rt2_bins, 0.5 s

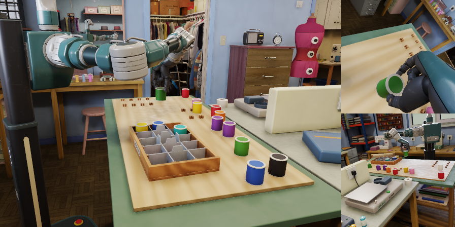R 383 -297 160, 0 0 -100, -3 100 0, 26, tips 15 19 124, 16 74 125, 6 45 62, -10 42 56, -22 42 51. Base. Camera -282 -1132 369, 63 72 -29, 76 -65 1

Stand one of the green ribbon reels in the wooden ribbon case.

0 63 61 128 129 128 139 229 128 128 128 128 128 128 128 128 128 128 128 128 128 128 128 128 128 128
